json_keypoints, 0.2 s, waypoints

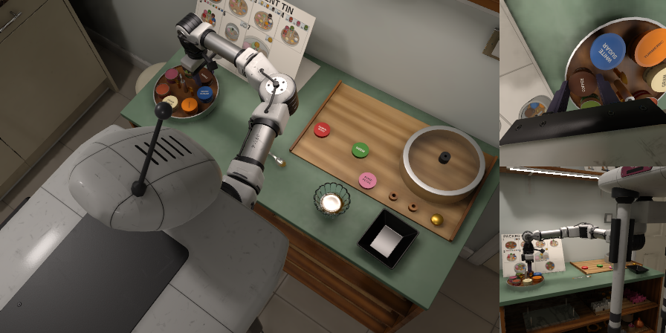R 667 429 54, 0 -1 -100, -100 7 0, 49. Base. Camera 45 -337 1312, 31 32 -89, 58 -81 -9
{"arm": {"points": [667.2, 429.7, 173.7, 701.8, 426.3, 53.8, 633.0, 431.3, 53.6]}, "base": [0.0, 0.0, 0.000]}

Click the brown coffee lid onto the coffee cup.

{"arm": {"points": [667.1, 429.6, 165.7, 696.0, 426.8, 45.8, 638.8, 430.9, 45.6]}, "base": [-0.5, -0.1, 0.000]}
